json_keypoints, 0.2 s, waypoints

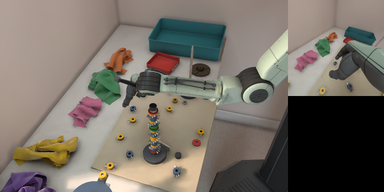R 553 -436 189, 34 -30 -89, -66 -75 0, 33, tips 19 20 149, 20 92 150, 8 53 90, -13 48 80. Camera 879 333 960, -34 -65 -68, -86 50 -5
{"arm": {"points": [511.8, -399.6, 295.4, 570.1, -415.8, 188.5, 535.3, -455.6, 188.6], "thumb": [19.3, 20.4, 148.8], "index": [19.5, 92.1, 150.4], "middle": [8.2, 52.6, 89.7], "ring": [-13.5, 48.4, 79.8]}}

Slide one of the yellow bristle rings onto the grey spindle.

{"arm": {"points": [560.1, -393.8, 290.9, 620.3, -406.2, 184.5, 588.2, -448.4, 184.4], "thumb": [19.0, 20.1, 148.8], "index": [19.4, 92.0, 150.4], "middle": [7.4, 52.9, 90.0], "ring": [-13.5, 48.4, 79.9]}}
